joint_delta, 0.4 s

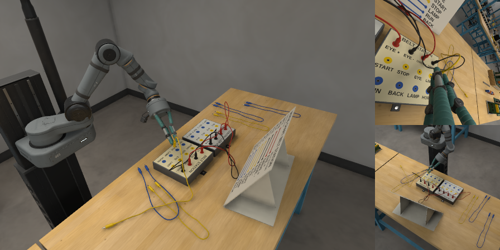R joints -58 -2 32 119 -92 65 31, 519 321 143, 73 -33 -60, 58 -16 80, 14. Torso joints 764. Base. Camera 1137 -337 832, -52 64 -56, 80 60 -5

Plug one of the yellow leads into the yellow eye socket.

R504469651481371570710486 B500500500
